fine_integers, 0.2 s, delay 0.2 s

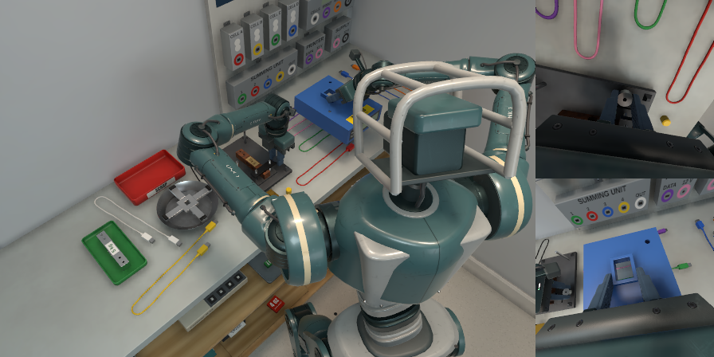R 586 -73 180, 61 34 -71, 49 -87 1, 41. L 503 138 37, 0 0 -100, -87 -49 0, 23. Base. Camera -384 357 1003, 64 -14 -76, -23 -97 -2
58555,-7326,17989,-26567,-7010,-10925,4064,50275,13760,3701,-27117,15841,-42,2303,0,0,0

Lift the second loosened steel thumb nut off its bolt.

58509,-7338,18080,-26560,-7011,-10935,3084,50176,13863,2901,-27114,15833,-67,47,11,13,3
